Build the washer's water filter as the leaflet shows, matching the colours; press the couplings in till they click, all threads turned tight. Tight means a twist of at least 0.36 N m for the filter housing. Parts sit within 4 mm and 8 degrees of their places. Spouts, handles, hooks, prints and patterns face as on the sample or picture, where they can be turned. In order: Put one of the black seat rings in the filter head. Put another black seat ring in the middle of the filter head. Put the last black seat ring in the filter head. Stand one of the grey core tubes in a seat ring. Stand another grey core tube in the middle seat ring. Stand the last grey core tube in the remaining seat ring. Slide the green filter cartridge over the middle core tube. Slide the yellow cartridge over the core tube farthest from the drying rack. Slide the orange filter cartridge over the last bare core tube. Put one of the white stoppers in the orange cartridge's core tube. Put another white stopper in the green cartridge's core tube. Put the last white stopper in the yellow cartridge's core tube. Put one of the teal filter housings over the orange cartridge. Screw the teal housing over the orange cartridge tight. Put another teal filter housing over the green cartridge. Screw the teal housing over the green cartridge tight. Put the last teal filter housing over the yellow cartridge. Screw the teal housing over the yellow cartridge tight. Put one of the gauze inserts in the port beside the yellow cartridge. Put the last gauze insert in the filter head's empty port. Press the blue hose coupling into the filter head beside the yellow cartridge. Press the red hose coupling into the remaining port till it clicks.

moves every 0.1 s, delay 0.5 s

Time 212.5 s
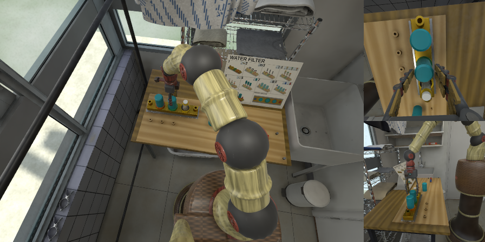C564 R486731403500600500520500598062e515588332

R501486499500500500506
R502478499
R505475497500499500500
R515476493500496500500
R527481488500493500500
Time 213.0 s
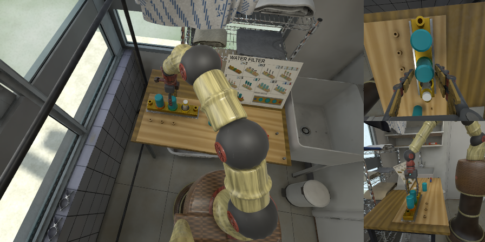C564 R486731402500600500520500598062e515588332

R538486485500488501500
R545491482500484500500
R547496480499482500500
R546498481499482500500
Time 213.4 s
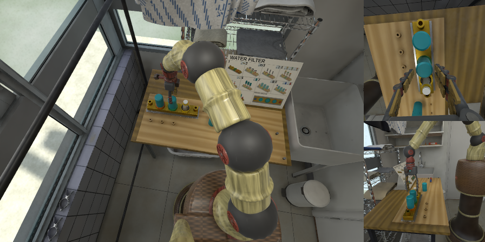C564 R487723402500600501519499598062e516582329

R546499481500482499500
R546500481500482499500
R546502481499482499500
R546503481499482499500
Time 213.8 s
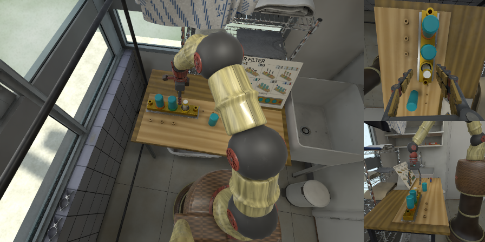C564 R501718396499600501502499600068e524573325

R546506480500482499500
R545509481500482500500
R541513483500484500500
R535517486500487499500
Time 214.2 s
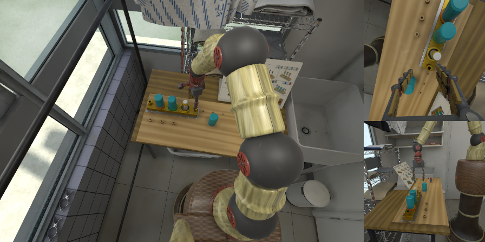C564 R521718389499600501475499597068e535568322

R524520490500492499500
R513520493500496499500
R506515496
R502509498
